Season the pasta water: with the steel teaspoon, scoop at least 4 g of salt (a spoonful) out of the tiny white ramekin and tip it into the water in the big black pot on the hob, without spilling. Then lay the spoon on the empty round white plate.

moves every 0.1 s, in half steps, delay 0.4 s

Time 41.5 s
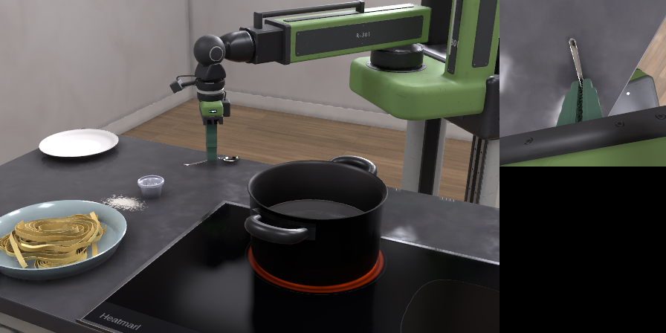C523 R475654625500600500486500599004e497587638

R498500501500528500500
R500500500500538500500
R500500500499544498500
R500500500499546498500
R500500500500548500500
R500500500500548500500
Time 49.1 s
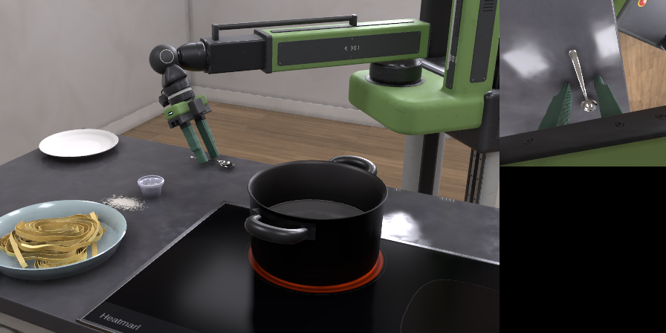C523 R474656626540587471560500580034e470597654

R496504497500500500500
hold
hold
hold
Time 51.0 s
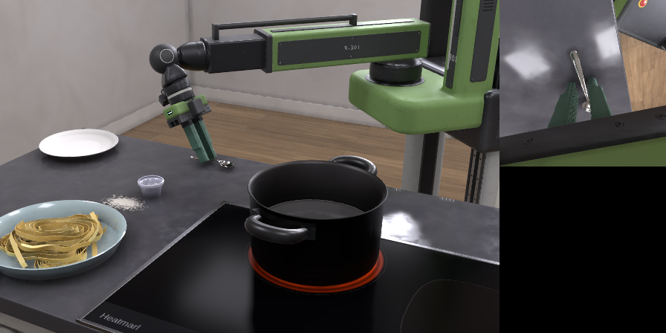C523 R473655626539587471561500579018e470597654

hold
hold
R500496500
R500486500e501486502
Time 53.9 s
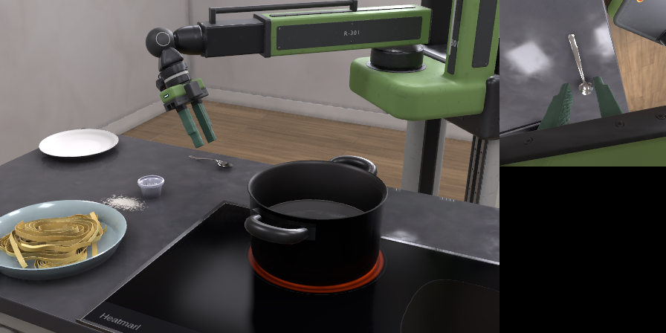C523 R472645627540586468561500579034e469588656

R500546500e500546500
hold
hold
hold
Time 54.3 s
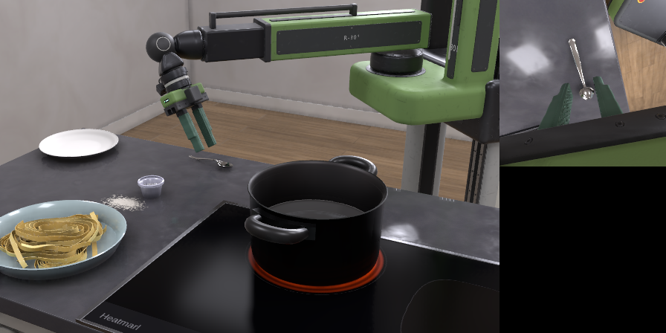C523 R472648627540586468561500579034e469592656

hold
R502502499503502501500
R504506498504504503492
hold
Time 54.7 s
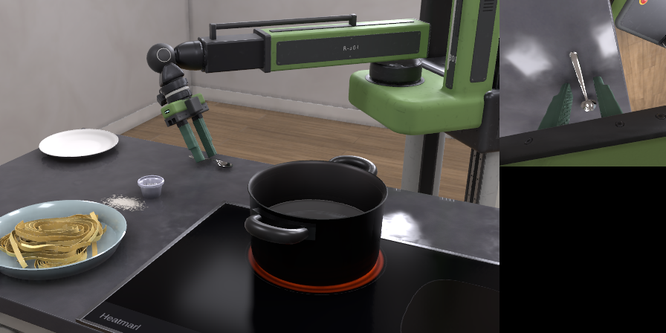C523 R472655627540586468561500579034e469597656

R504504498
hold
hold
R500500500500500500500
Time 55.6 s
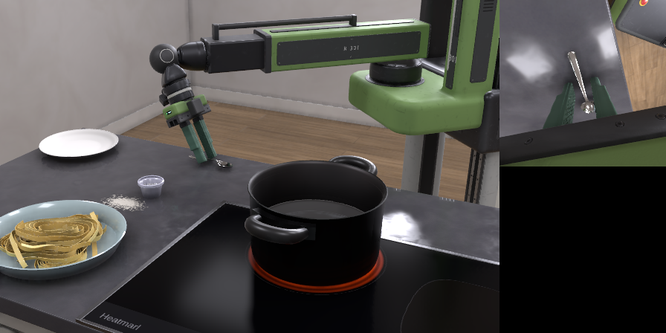C523 R472656627539587469563500578026e470597655

hold
hold
hold
hold
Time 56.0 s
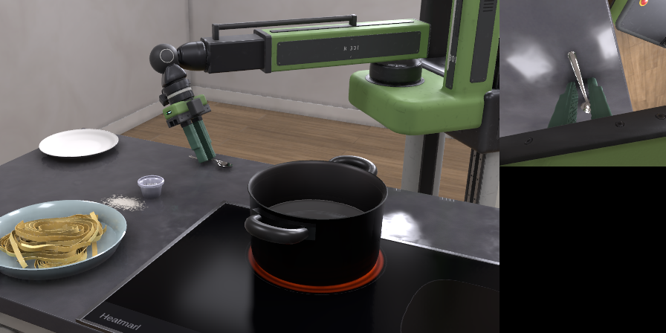C523 R472656627538587469563500578018e470597655

hold
R500496500
R500486500e500486500
R500470500e500470500
R500452500e498456501
R500436500e495444503
R500424500e491438505
R500424500e493436504
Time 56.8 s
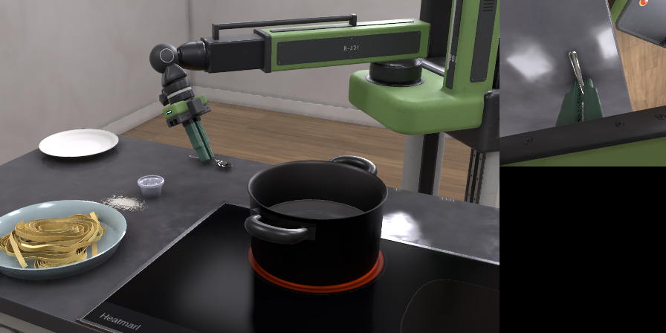C523 R472655627538587469563500578005e470597655

R500424500e495436503
R500426500e496436502
R500428500e498436501
R498428501e498436501
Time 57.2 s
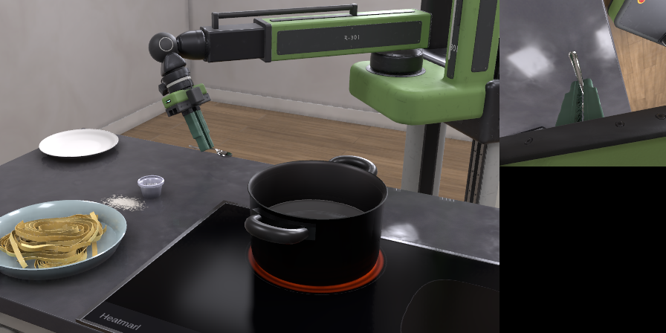C523 R472647627539587469563500578005e470589655

R498430501e500436500
R499434498e501436497
R500446500e506440494
R500462500e506458494
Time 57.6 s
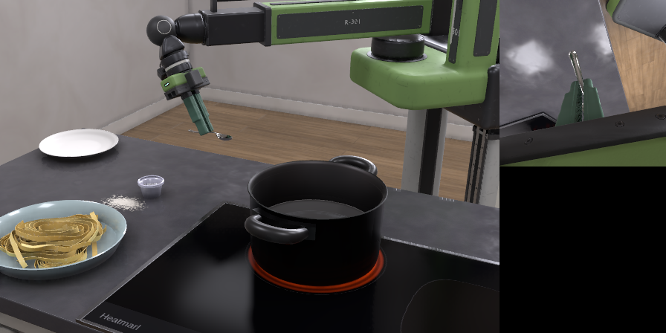C523 R473637627540586468563500578005e470579656

R500480500
hold
hold
hold
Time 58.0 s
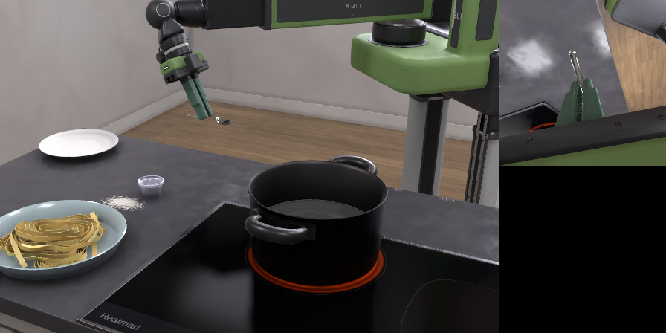C523 R472628627539586468563500578005e470569655

R490508494506504506500
R480518488513510511500
R468528478521518518500
R460534471528524523500
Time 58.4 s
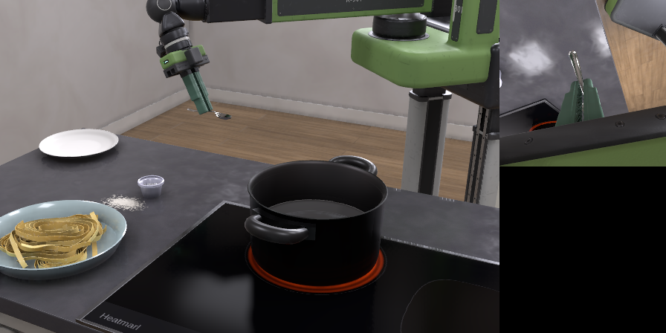C523 R472625627538587469563500578005e470566655

R455534467533526528500
R454532465536528529500
R454526464536528529500
R454520461537528528500
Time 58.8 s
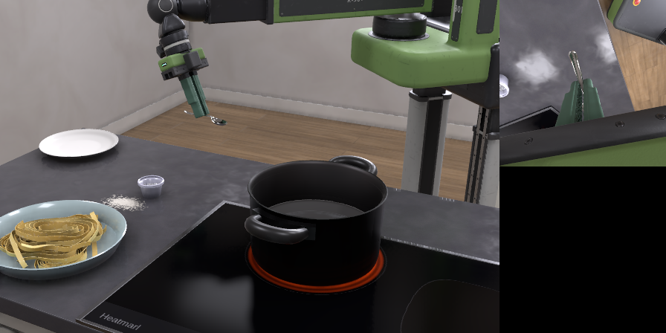C523 R469627625532591474567498574005e471566652

R456514455538528525500
R457506453540528524500
R456500451539530522500
R458492450541530521500
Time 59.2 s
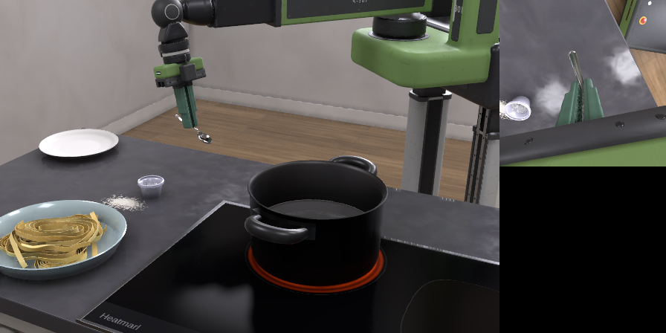C523 R463632620515598488578496563005e474566640

R458486450540530520500
R458482446542530519500
R458476443542530516500
R457470441541530514500
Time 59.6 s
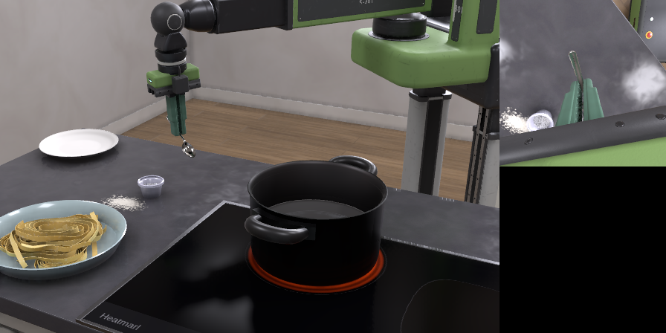C523 R456633613503600508587494549005e475566623

R457462439543530513500
R455458440542528512500
R459458445539526509500
R466462452532522508500
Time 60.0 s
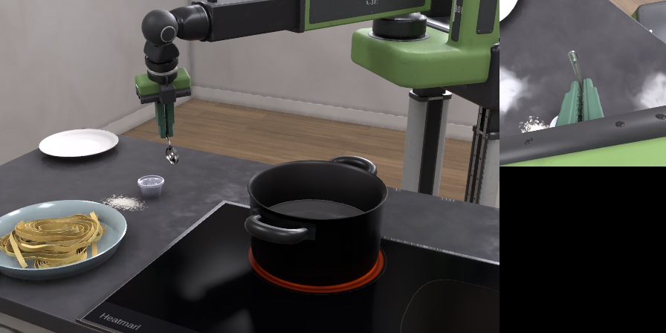C523 R449631604496595530594493533005e472567602

R478472467521514505500
hold
hold
hold
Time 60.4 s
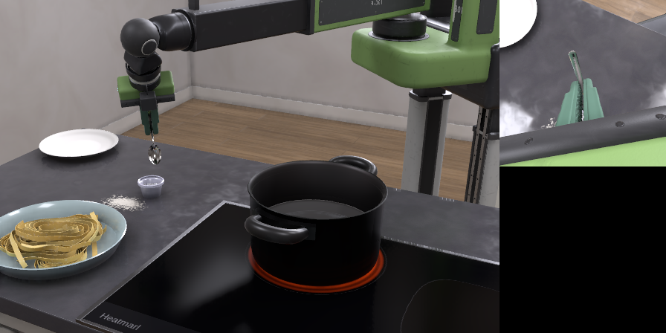C523 R443625595497587550598493517005e464567581

R500500500
hold
R500502500
R500512500e500512500
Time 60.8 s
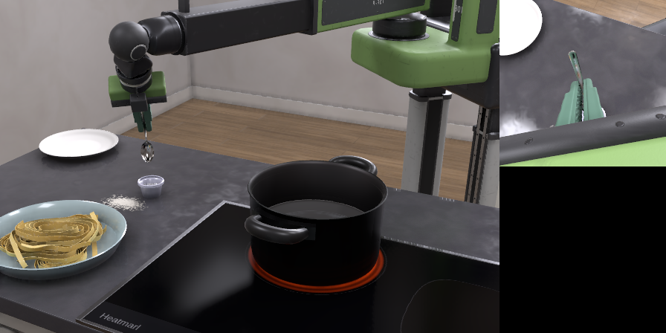C523 R441622592498583556599494512005e460566572

R500528500e500528500
R500548500e499544503
R500560500e499556503
R500560500e500560500
R500548500e499550498
R500530500e499530498
hold
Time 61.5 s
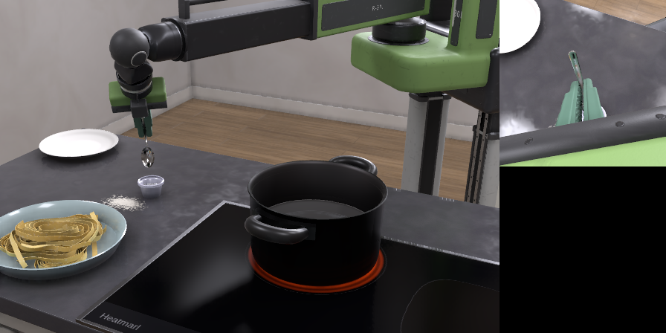C523 R441625592498583556599494512005e460569572

hold
hold
R501504502497500499500
R504510503493500499500
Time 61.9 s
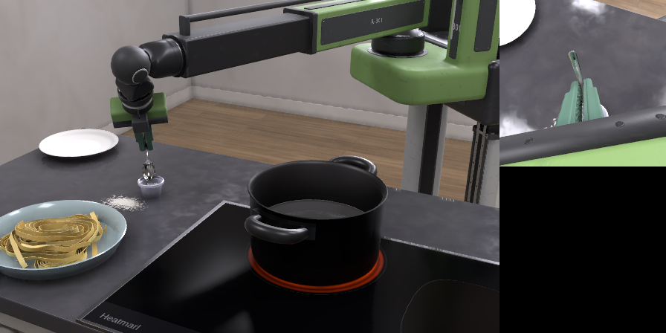C523 R441633592498583556599494512005e460577572

R503516501487500498500
R503520501482500496500
R501524497479500495500
R501524497478500496500
R501524497478500496500
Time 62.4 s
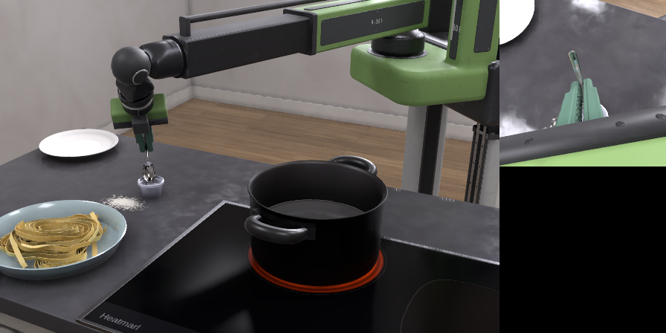C523 R441634592498583555599494512005e460578572

R501522497478500496500
R501520497478500496500
R501518497478500496500
R501518497477500494500
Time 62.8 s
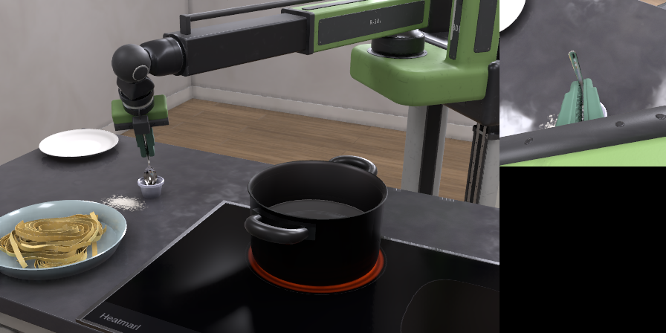C523 R441637592500588548599493513006e460578577

R501516497477500494500
R499514498477500494500
R498514501477500494500
R497512504475500495500
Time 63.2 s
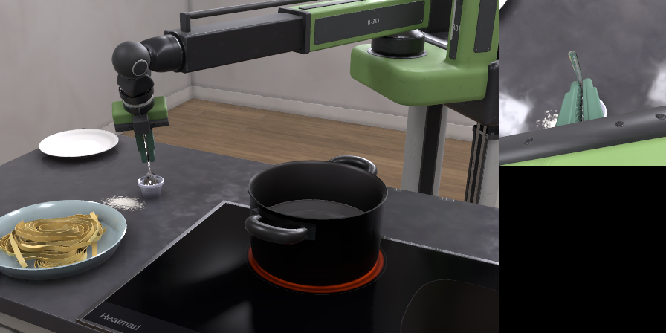C523 R441641592502593536599493514005e459578584

R498510505475500495500
R498508505475502495500
R498506505477502494500
R498504505477500494500
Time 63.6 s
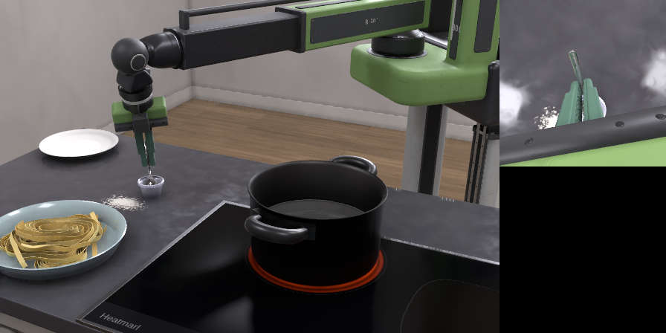C523 R441643592505597524599491515005e458578590

R498502505478500496500
R498500505475500495500
R500498504475500495500
R500496504475500495500
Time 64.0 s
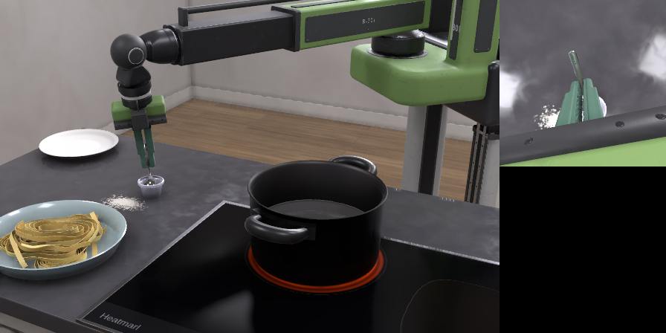C523 R441644592507599513598491515005e457578599

R500494504474500493500
R498490505472500494500
R498486510467500493500
R496480514464500492500
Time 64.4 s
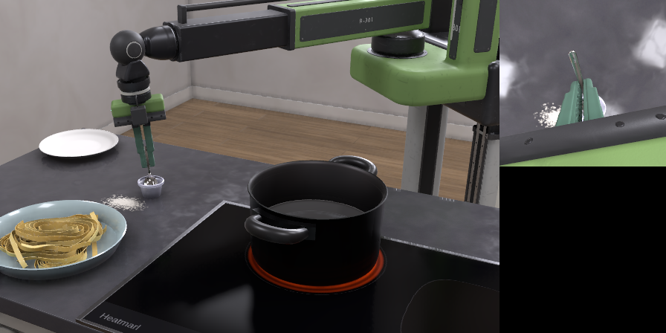C523 R441645593510599499598490517005e455578607

R497474515460500492500
R497468515457500491500
R497460515455500492500
R498452513454500490500
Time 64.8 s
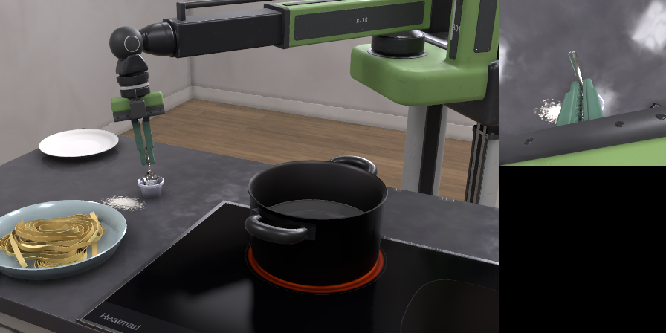C523 R441644594513598484598490518005e454578617

R497448511454500490500
R498448508459500490500
R498454505467500493500
R499468503477500494500
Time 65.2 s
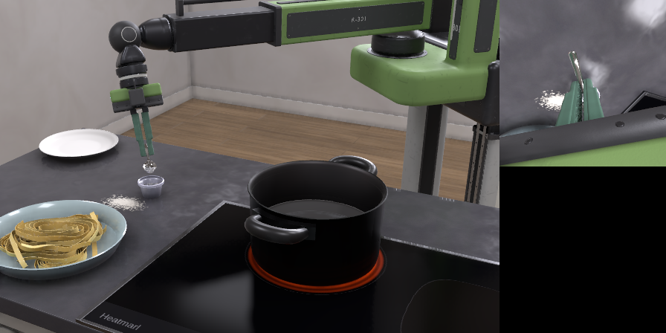C523 R440639596518591464597489521005e451578631

hold
R500492500
hold
hold
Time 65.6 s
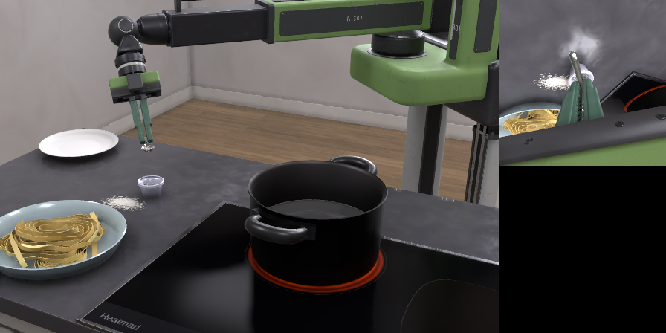C523 R440633598521581446597490523005e449578643

hold
hold
R500498500
R500492500e503492501
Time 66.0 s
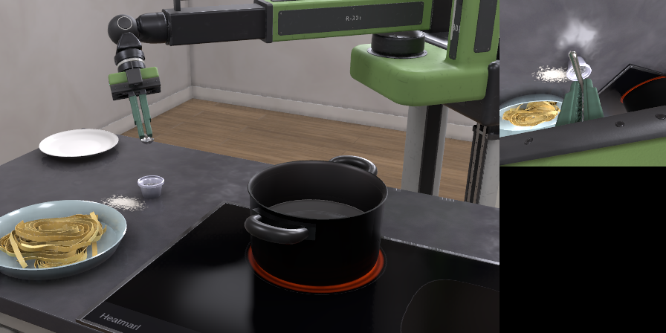C523 R440630598523577440597490523005e448578646

R500478500e503478501
R500460500e501462502
R500440500e500448504
R500428500e499440507
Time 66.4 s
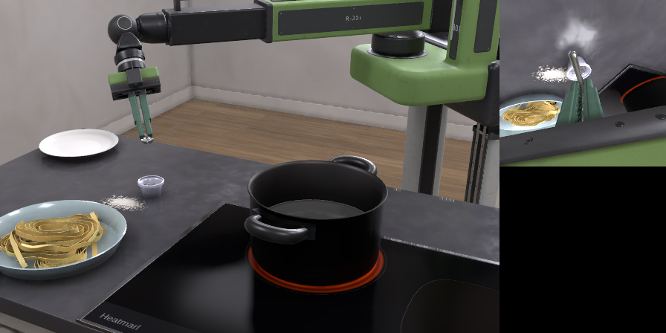C523 R440629598523577440597490523005e448578646

R500426500e498438505
R500428500e500436504
R500428500e500436504
R500430500e501436502
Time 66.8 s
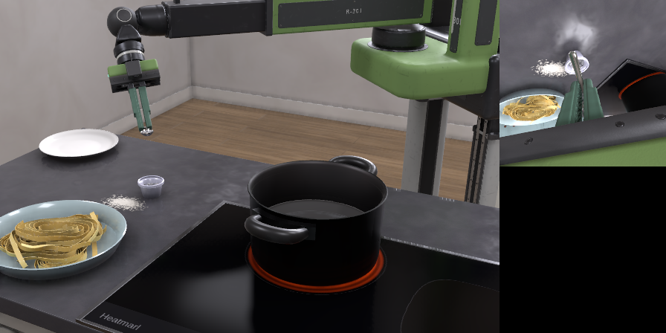C523 R440624598523576440597490523005e448574646

R500428500e501436502
R500430500e501436502
R500438500e503436496
R500452500e503446494
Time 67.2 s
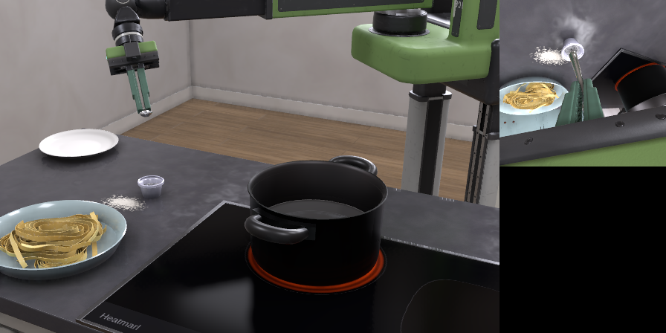C523 R440613598523576439597489524005e448564647

hold
hold
hold
hold
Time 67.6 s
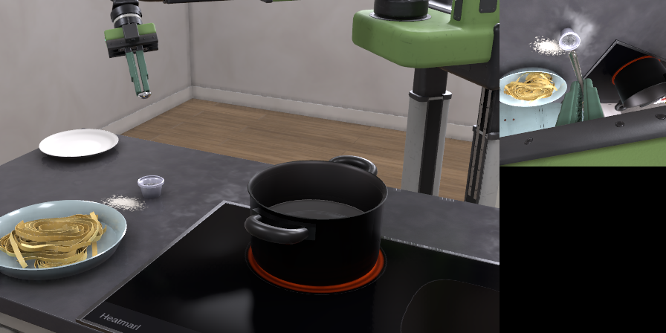C523 R440604598523576439597489524005e448554647

R509500482500492500500
R519500463500480500500
R533500437500468500500
R542500421500458500500
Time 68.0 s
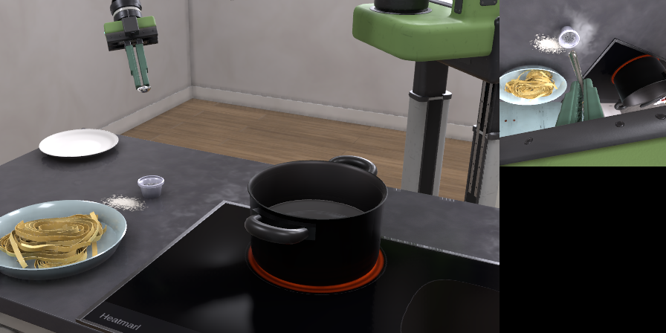C523 R440601598523577440597490523005e448549646

R550500410500452500500
R556500405500448500500
R558502401501448502500
R563502401501448502500
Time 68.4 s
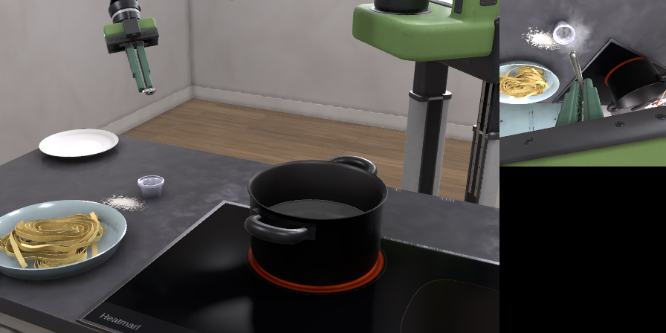C523 R443601592529577443594490533005e447549641

R566504402501448502500
R568502403501448502500
R572504401503448501500
R575506402504448503500
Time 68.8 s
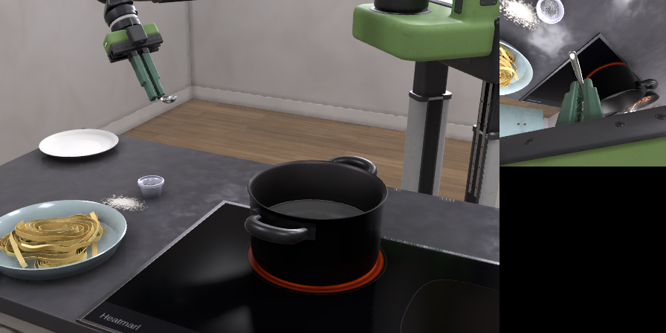C523 R451601578542577453582490557005e445549623

R579506401504448503500
R584508403503448505500
R587508404503448505500
R590510405502450508500
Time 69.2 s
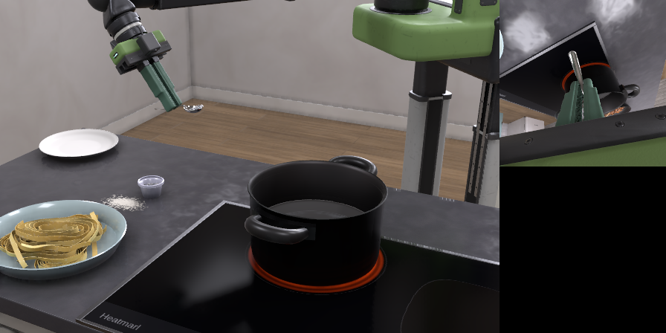C523 R462602563553578467563490577005e447549601

R594512407502452508500
R597514410503456510500
R600518415503460514500
R600522420503464519500
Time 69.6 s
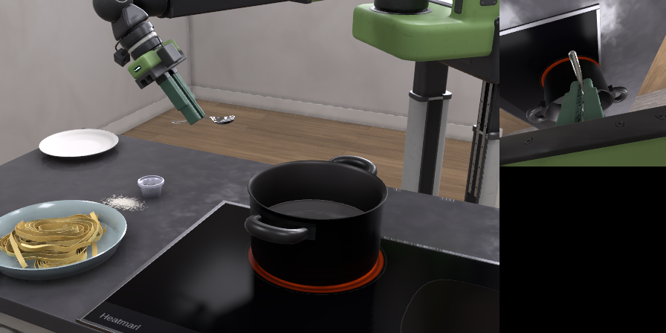C523 R475603548558580484539490591005e454549577

R592532431503472528500
R582538441504478537500
R565542452503486544500
R552540461503490548500
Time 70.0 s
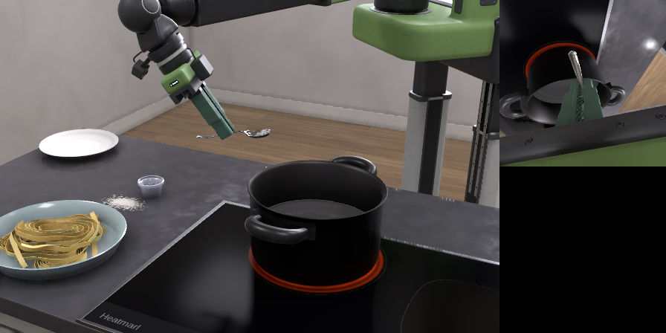C523 R490606534555584499517490598005e467549555

R539536468502494551500
R534528475503496553500
R528520481503496553500
R525512487503498553500
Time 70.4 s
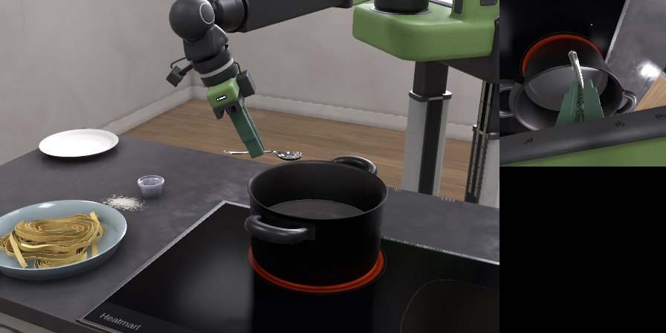C523 R502611525538592507508490599005e488549541

R521502493503498553500
R519494497501500554500
R520486499501500554500
R522476499501500554500
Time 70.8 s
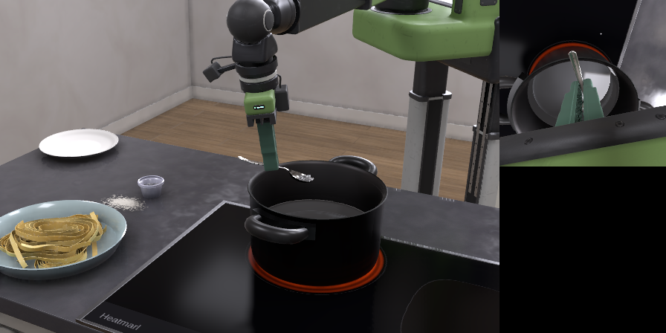C523 R507616521514599509508490599005e509549537

R524468499503500553500
R526460498503500553500
R526452498503500553500
R529444498503500553500
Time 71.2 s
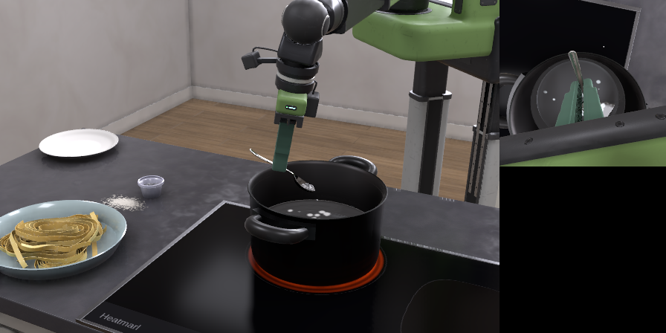C523 R510615520483598510510491599005e529549536

R530436500503500553500
R531432499502500551500
R529434498502500546500
R524440499500500538500
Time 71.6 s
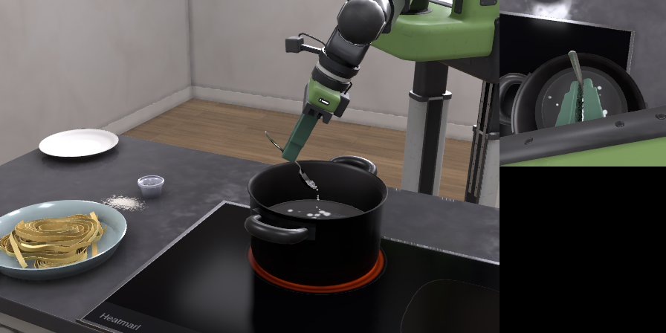C523 R514609520456589512513493599005e548549536

R515458499501500527500
hold
hold
hold
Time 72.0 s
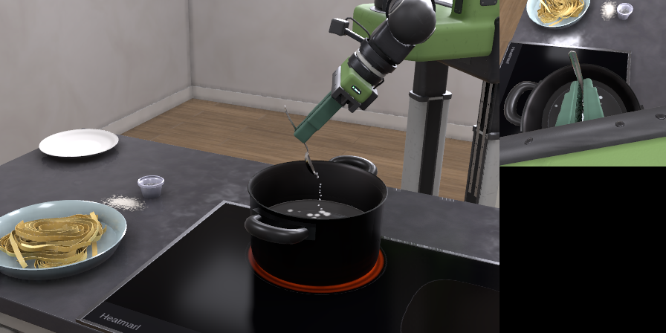C523 R518601520437576513514495599005e566549536

hold
hold
R500500500
R496500502
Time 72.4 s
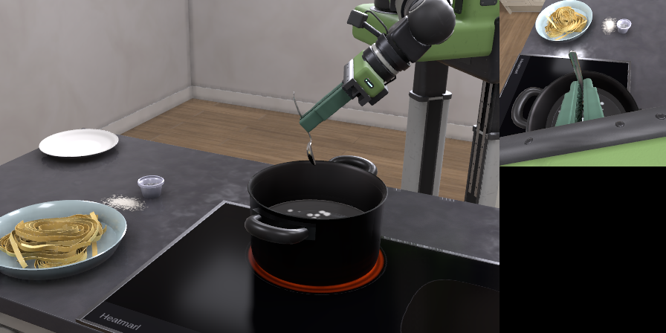C523 R520595520428569513514496599005e572549536

R481500515
R458502531501502497500
R431504553501504497500
R409506568500506496500
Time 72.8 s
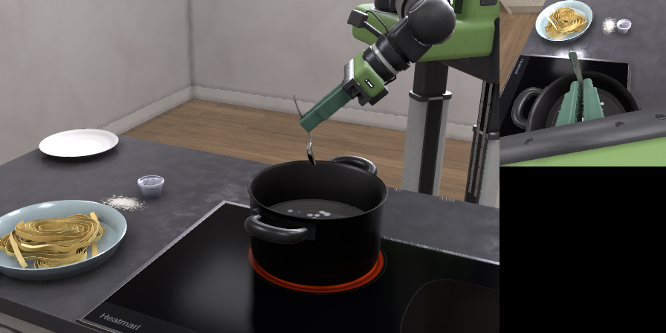C523 R520595520428569513514496599005e573549536

R395506579500508496500
R389506581500508496500
R386506581500506496500
R384508580500506496500
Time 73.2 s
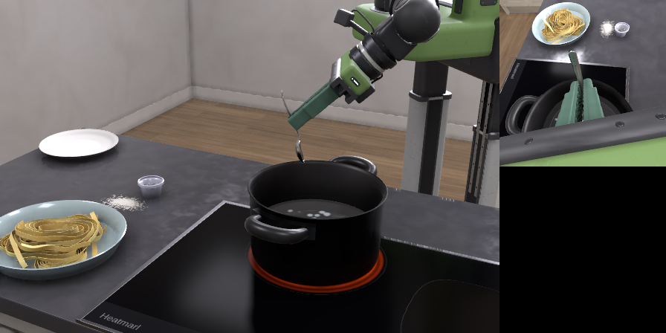C523 R516596523429569513515496599005e568549539

R383510578499506494500
R383510578499506494500
R385510577499504494500
R386512579499504494500
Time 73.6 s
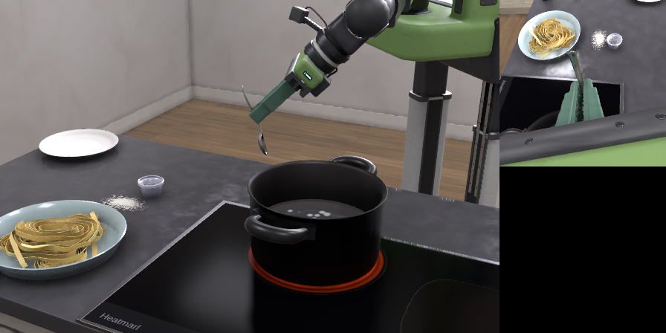C523 R497597537431571516519496598005e553549548

R386512581500502491500
R386512581500502491500
R389514581500502491500
R389514581498502492500
